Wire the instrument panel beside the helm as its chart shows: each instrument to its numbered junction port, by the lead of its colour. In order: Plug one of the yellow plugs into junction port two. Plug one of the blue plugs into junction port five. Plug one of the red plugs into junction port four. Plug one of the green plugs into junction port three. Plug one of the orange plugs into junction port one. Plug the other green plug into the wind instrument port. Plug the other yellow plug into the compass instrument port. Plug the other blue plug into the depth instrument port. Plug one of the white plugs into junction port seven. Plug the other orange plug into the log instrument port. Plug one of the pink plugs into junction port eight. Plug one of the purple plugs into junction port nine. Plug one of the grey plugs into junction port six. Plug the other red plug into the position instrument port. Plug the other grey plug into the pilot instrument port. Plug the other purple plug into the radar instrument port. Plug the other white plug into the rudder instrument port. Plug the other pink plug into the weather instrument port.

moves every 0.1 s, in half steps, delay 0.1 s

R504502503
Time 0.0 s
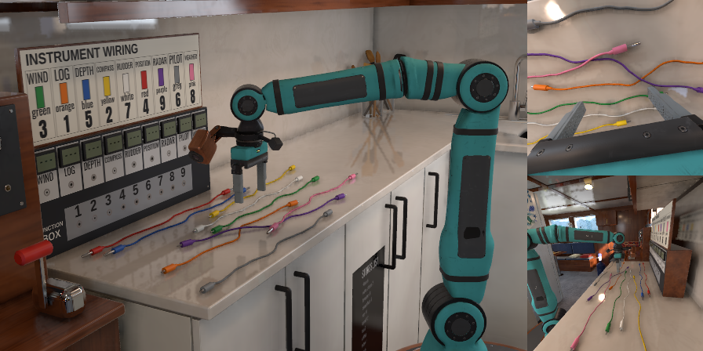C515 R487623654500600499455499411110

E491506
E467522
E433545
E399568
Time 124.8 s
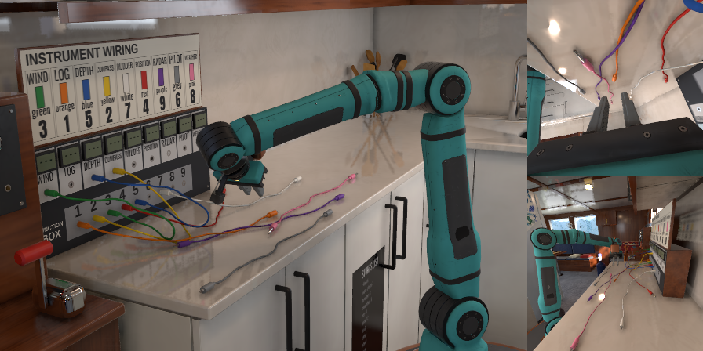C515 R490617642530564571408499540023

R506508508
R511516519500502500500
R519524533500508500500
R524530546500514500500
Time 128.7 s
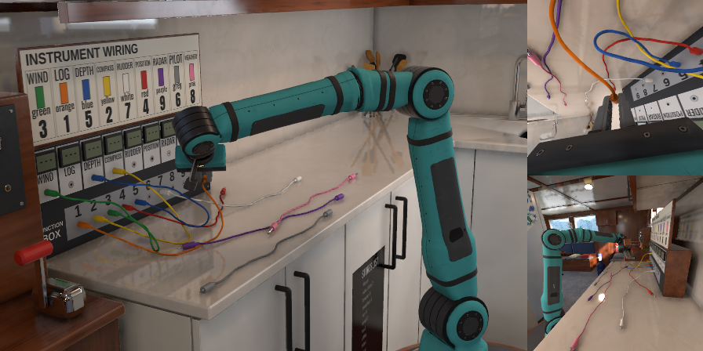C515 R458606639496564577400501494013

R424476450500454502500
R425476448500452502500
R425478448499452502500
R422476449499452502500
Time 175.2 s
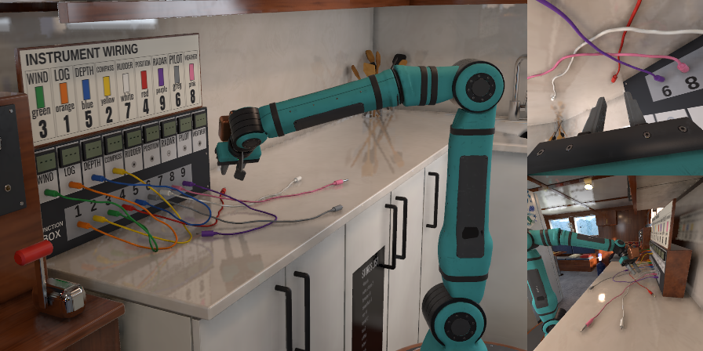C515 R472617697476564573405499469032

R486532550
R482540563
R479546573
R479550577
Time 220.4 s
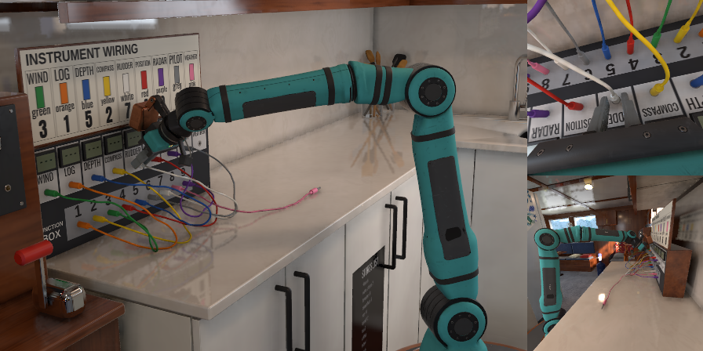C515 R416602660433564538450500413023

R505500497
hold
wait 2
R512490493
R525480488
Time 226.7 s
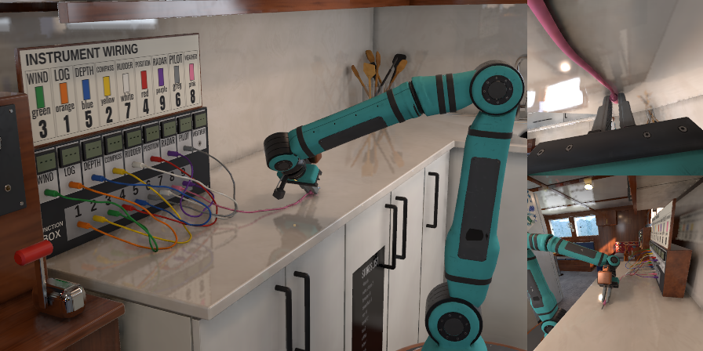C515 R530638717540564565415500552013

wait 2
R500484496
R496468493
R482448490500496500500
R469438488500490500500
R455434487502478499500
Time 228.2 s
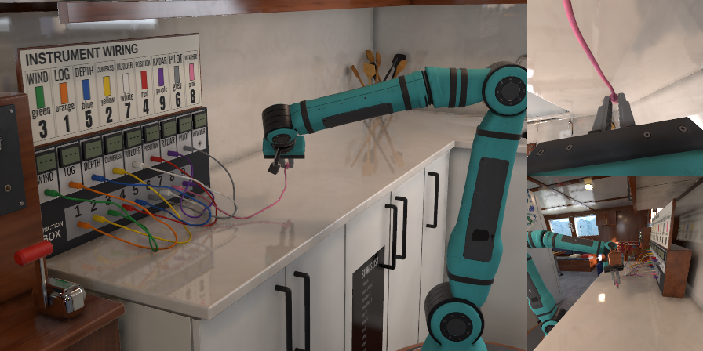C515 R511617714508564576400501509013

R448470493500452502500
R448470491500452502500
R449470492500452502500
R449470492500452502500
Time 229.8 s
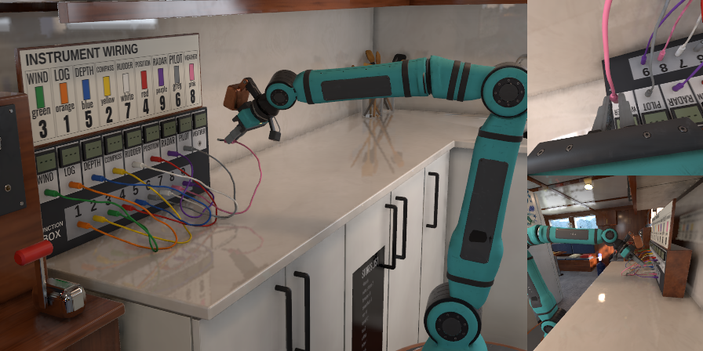C515 R470599712435564541447501415013

R462518518500498500500
R481508511
R493502504
hold
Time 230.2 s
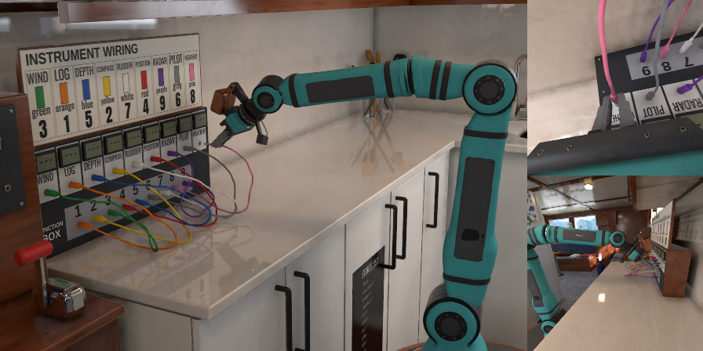C515 R461602715434565539449500414013

hold
hold
R498500501501500502500
R495500503502500503500
R491502505503498505500
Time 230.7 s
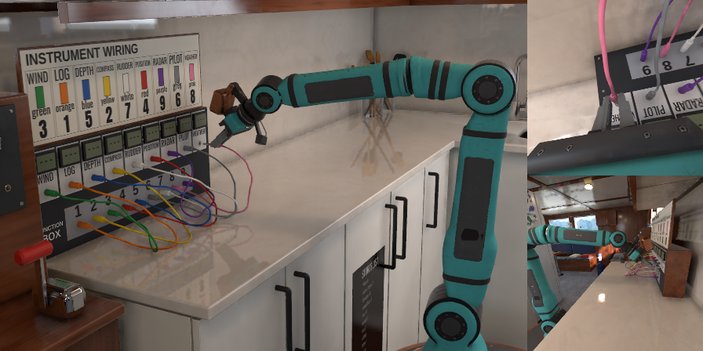C515 R461602716434564539449500414013

R491502505
R491500505502500503500
R491500505
R491498505
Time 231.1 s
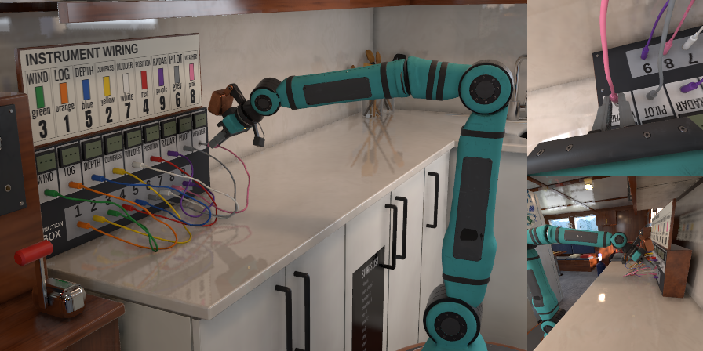C515 R459603717432562539450500413013

R491498505
R491498505
R490500503
R490500503
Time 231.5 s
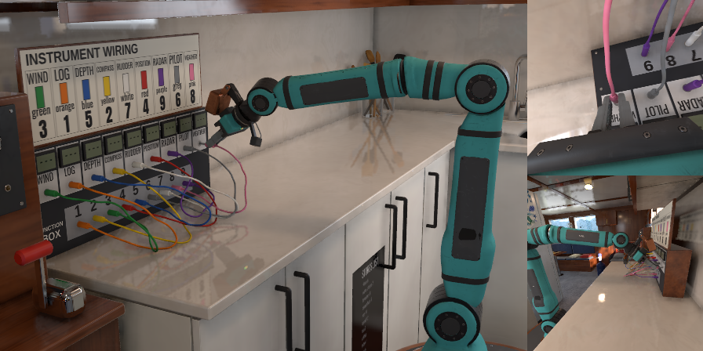C515 R457602718432562540450500414013

R491500505
R490500506
R488500507
R487500505
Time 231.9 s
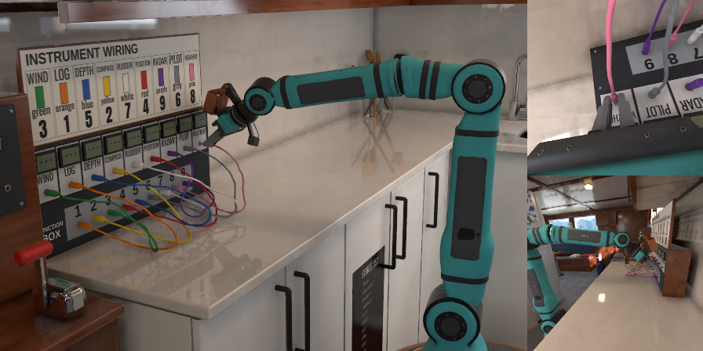C515 R455602719432562540450500414013

R487500505
R485500506
R483500507
R482500508
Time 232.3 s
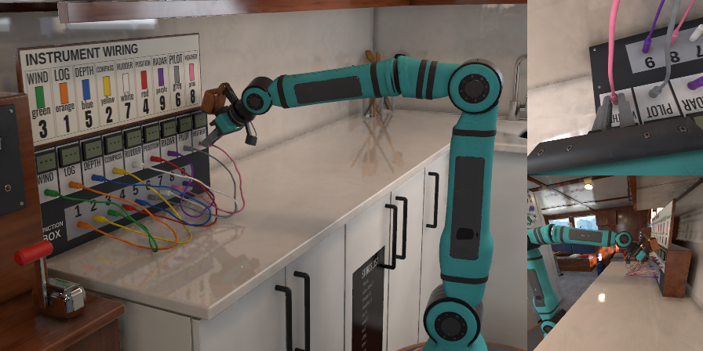C515 R454602720433563539449500414013

R483500507
hold
hold
R494502501
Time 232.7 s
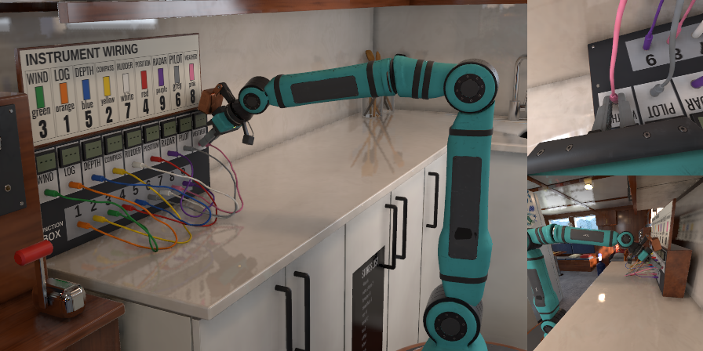C515 R452602721433563540449500414013

hold
hold
R497502499
R501502497501498502515
R501502497501498502510
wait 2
R505496497
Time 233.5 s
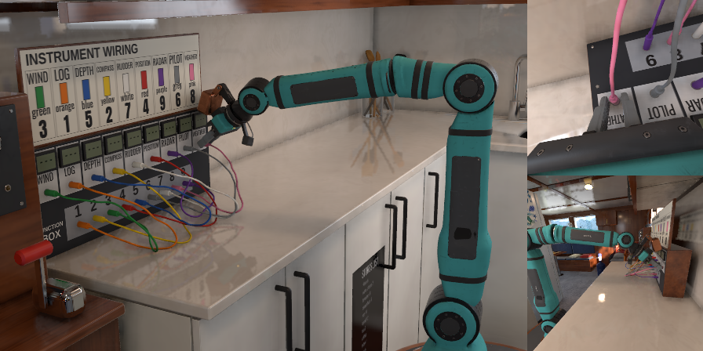C515 R452603721432563539450500413023

R503498498
hold
hold
R511490491
R523478484
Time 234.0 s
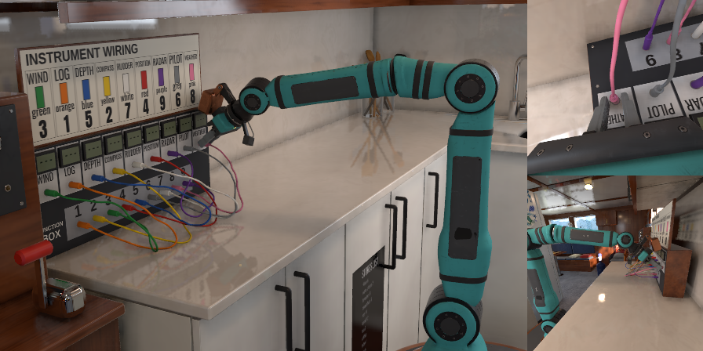C515 R452603721432562539450500413023

R539462468
R547454454500500500540
R551446432500500500540
R550444411500500500540
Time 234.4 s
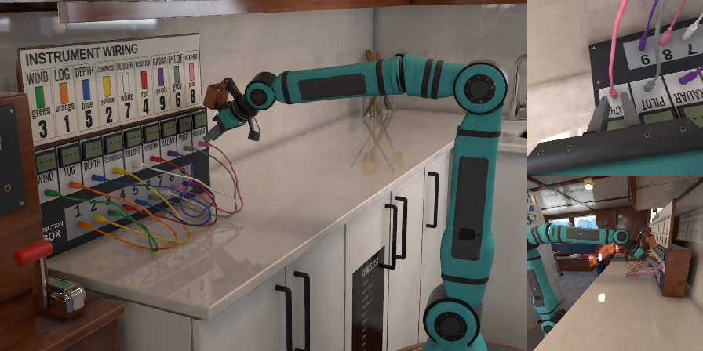C515 R457597717432562539450500413024

R544446392500500500540
R537450380499500498540
R528456373499500498525
R524458370
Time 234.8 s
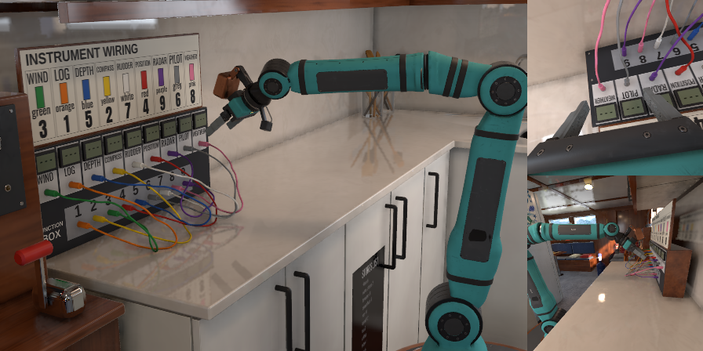C515 R465588700432562540450500414104

R525460368499500498500
R526460369
R525462369496500498500
R524464375
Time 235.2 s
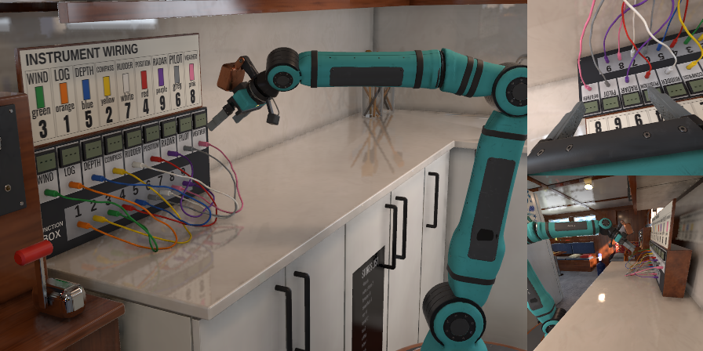C515 R469580678433563540449500414110

R522468387
R517474404
R513482425
R508486444
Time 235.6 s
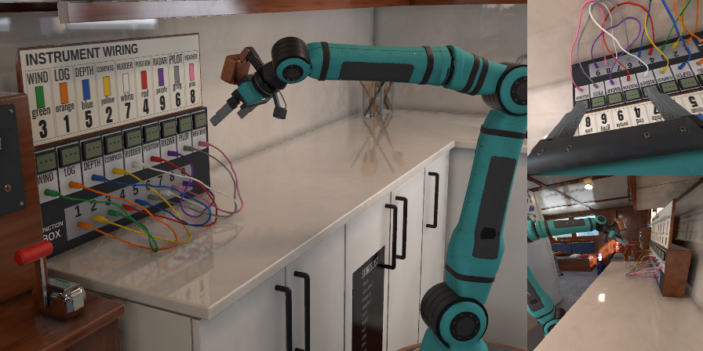C515 R473574659433563539449500414110

R506494464
hold
hold
hold
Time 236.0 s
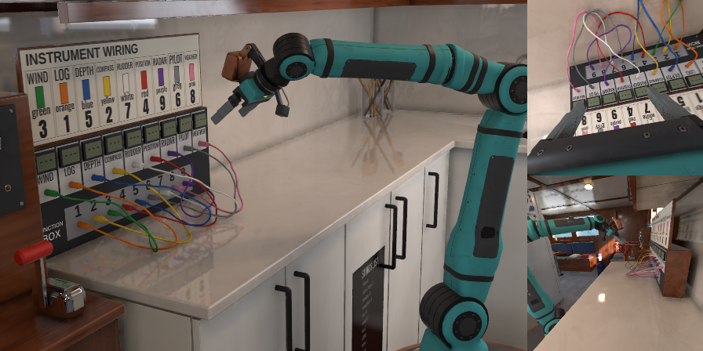C515 R474572653433564539449499414110

hold
hold
hold
R504502491
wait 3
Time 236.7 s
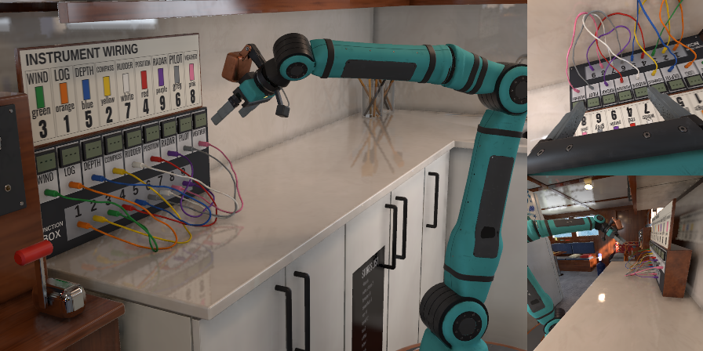C515 R474573652433564539449499414110

hold
hold
hold
hold
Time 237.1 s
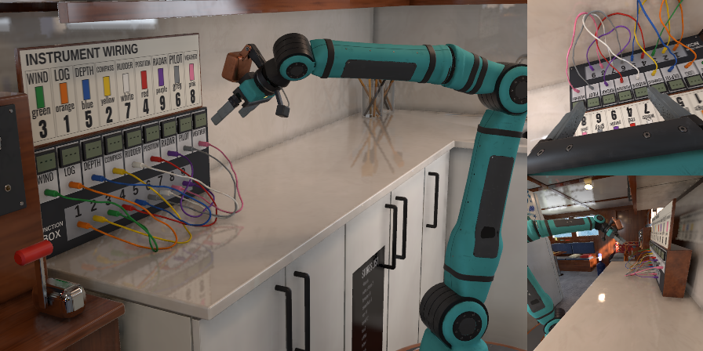C515 R474573652433564539449499414110

hold
hold
hold
hold
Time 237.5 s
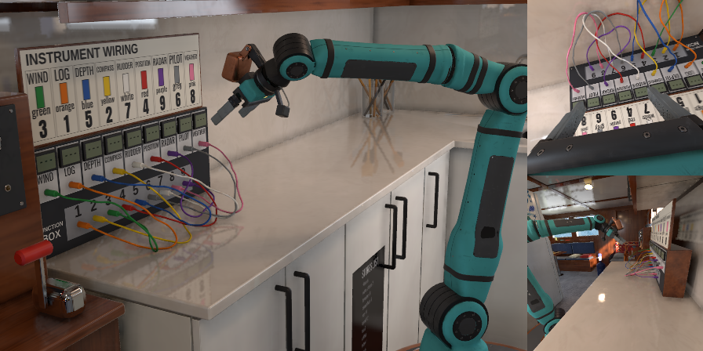C515 R474573652433564539449499414110

done
